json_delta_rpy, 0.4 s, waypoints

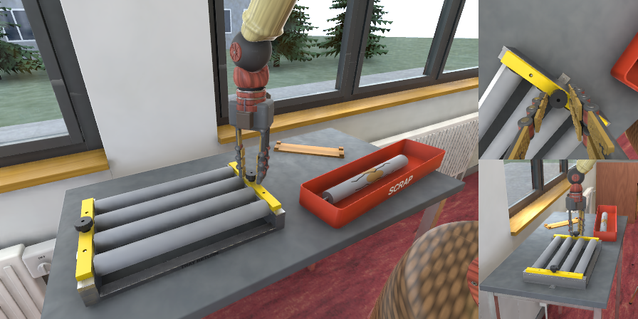R 543 -25 936, 0 0 -100, -91 -42 0, 37. Camera 141 354 1254, 68 -57 -46, -66 -75 -3

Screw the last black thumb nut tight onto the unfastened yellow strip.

{"arm": {"position": {"x": 0.2, "y": 0.3, "z": -0.2}, "rotation": {"roll": -0.2, "pitch": 0.2, "yaw": 48.3}, "grip": 0.15}}
